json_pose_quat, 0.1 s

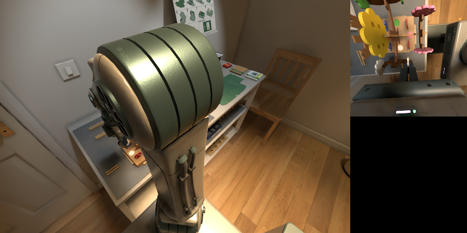R 382 -12 194, 0 -1 -100, -100 -1 0, 3. Base. Camera -18 93 684, 51 -50 -70, -70 -72 0
{"arm": {"position": [0.382, -0.012, 0.194], "rotation": [0.003, 0.709, -0.705, 0.002], "gripper": 0.003}, "base": [0.000, 0.000, 0.000]}

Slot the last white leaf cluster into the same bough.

{"arm": {"gripper": 0.026}}
